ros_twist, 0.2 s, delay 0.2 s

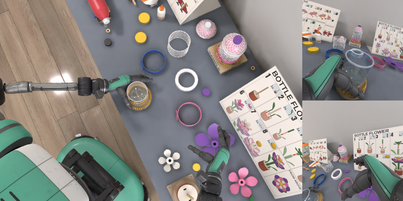R 507 -230 218, 26 75 -61, 96 -29 6, 96, tips 15 -12 123, 21 106 124, 4 106 125, -13 107 122, -28 104 102. L 488 71 33, 11 -80 -59, -99 -3 -14, 96, tips 16 12 123, 24 -128 113, 4 -122 122, -12 -100 121, -29 -106 101. Base. Camera 320 -151 1370, 14 13 -98, 67 -74 0

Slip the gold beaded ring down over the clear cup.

right_twist: {linear: {x: 0.000, y: 0.000, z: 0.000}, angular: {x: 0.00, y: 0.00, z: 0.00}}
right_gripper: {position: 0.096}
right_thumb: {thumb_x: 0.000, thumb_y: 0.000, thumb_z: 0.000}
right_index: {index_x: 0.000, index_y: 0.000, index_z: 0.000}
right_middle: {middle_x: 0.000, middle_y: 0.000, middle_z: 0.000}
right_ring: {ring_x: 0.000, ring_y: 0.000, ring_z: 0.000}
right_little: {little_x: 0.000, little_y: 0.000, little_z: 0.000}
left_twist: {linear: {x: 0.000, y: 0.000, z: 0.000}, angular: {x: 0.00, y: 0.00, z: 0.00}}
left_gripper: {position: 0.096}
left_thumb: {thumb_x: 0.000, thumb_y: 0.000, thumb_z: 0.000}
left_index: {index_x: 0.000, index_y: 0.000, index_z: 0.000}
left_middle: {middle_x: 0.000, middle_y: 0.000, middle_z: 0.000}
left_ring: {ring_x: 0.000, ring_y: 0.000, ring_z: 0.000}
left_little: {little_x: 0.000, little_y: 0.000, little_z: 0.000}
cmd_vel: {linear: {x: 0.000, y: 0.000}, angular: {z: 0.00}}
